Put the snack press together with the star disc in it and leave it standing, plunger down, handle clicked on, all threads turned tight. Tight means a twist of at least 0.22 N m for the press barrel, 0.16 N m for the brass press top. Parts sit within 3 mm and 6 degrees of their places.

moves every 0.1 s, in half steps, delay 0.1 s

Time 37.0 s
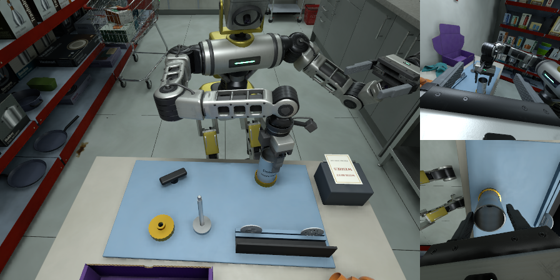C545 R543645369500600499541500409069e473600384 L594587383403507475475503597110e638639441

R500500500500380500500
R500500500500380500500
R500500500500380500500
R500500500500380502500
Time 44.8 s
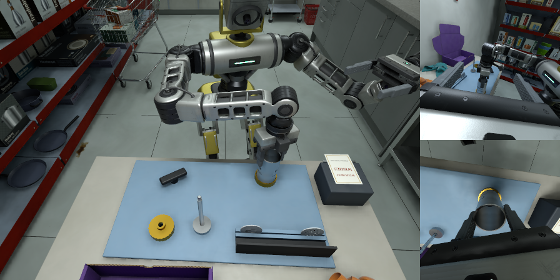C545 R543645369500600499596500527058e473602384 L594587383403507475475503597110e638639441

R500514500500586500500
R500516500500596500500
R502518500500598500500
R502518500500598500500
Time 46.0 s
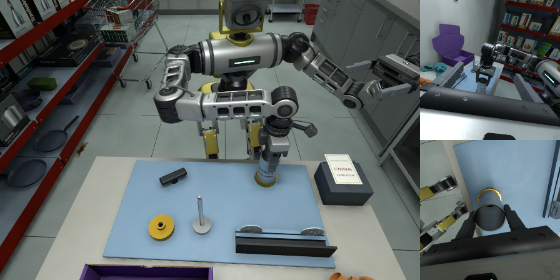C545 R542645369500600499480499402058e473601384 L593587383403507475475503597110e638639441

R502520498500596500500
R502518498500596500500
R502520498500598500500
R502520498500596500500
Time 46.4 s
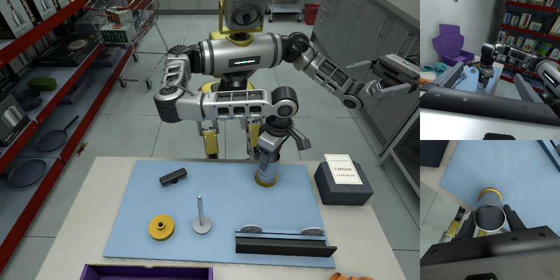C545 R542645369500600500421500439058e473601384 L593587383403507475475503597110e638639441

R502518498500582500500
R502518498500566500500
R502520498500556500500
R502520498500554500500
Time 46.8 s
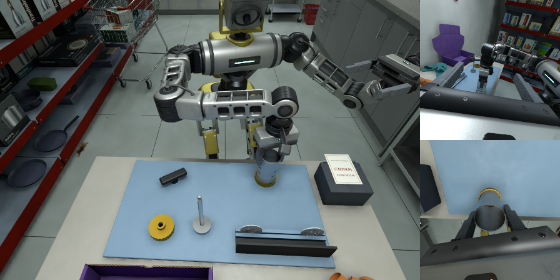C545 R542645369500600499401500485058e473601384 L593587383403507475475503597110e638639441

R500520498500556500500
R498520498500556500500
R498520500502556500500
R500520502502554500500
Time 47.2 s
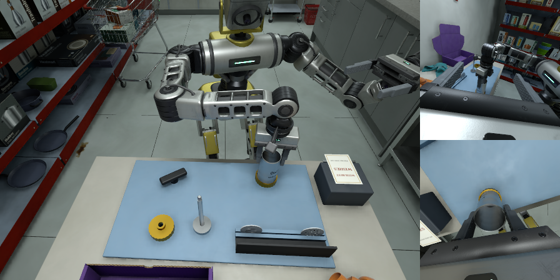C545 R543645368500600499403500524058e473600384 L594587383403507475475503597110e638639441

R500520502502536500500
R500520500500516500500
hold
hold
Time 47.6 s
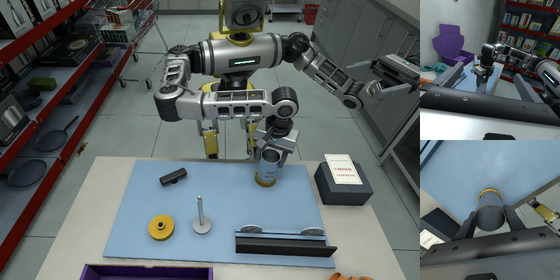C545 R543646369500600499412500548058e473600384 L593587383403507475475503597110e638639441

R500502498500500500500
hold
hold
hold
R500502500500500500515
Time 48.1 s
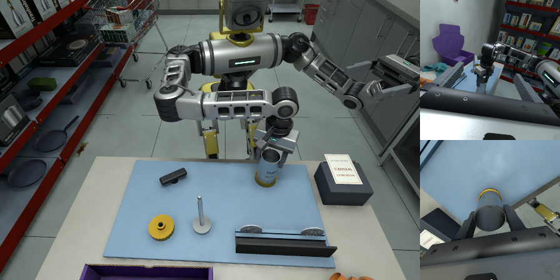C545 R543646369500600499412500547058e473600384 L594587383403507475475503597110e638639441

hold
hold
hold
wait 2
R500496500500502500500
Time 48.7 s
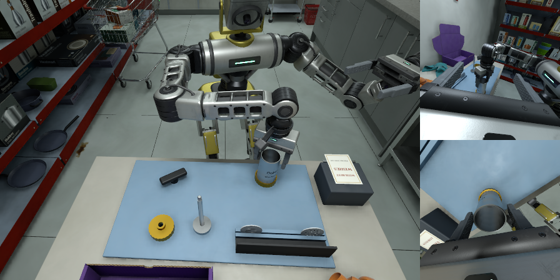C545 R543646369500600499412500547073e473600384 L594587383403507475475503597110e638639441

R500486500500502500505
R494462496498502500500
R486438490494500502500
R467428475486498506495
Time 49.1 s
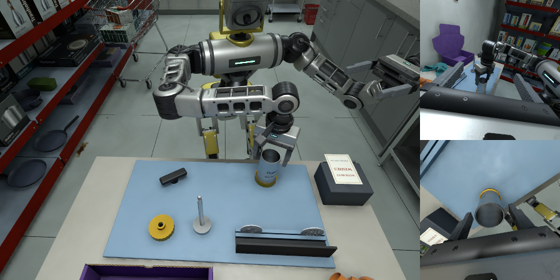C545 R541638367499600497413501548078e472596385 L594587383403507475475503597110e638639441

R445434460480496509485e468440513
R428446450474496513500e453442516
R420458443469496515489
R412480437465494515500
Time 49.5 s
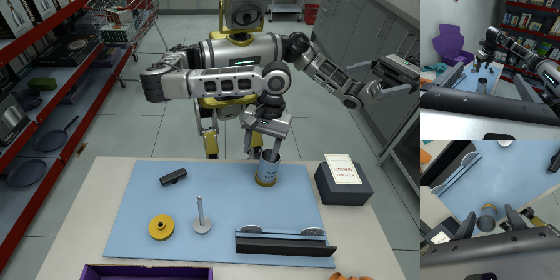C545 R527626357491597478411502546052e463586388 L594587383403507475475503597110e638639441

R408496435465494517493
R406506435465494517500
R408508435463494519500
R410512437465496517500
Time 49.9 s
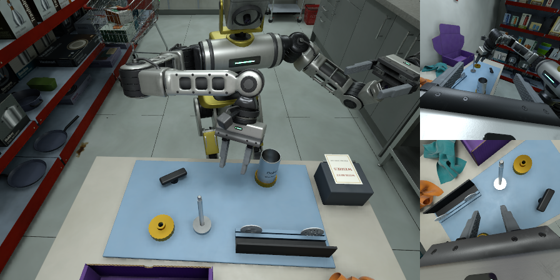C545 R509626345482588456409502541045e452586390 L594587383403507475475503597110e638639441

R418512443469496517500
R439510458476496513500
R461506473484498507500
R480502487492500504500
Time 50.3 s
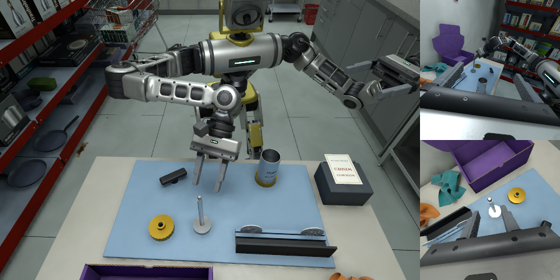C545 R493628334474574438408500538045e440589394 L594587383403507475475503597110e638639441

R494502496
hold
hold
R498508496
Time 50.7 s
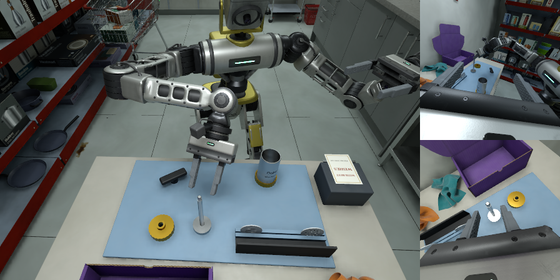C545 R492628333474573437408500539045e439589394 L594587383403507475475503597110e638639441

R498516488500500500497
R495526480e502504498
R493530476500500500495
R493526478500500500500
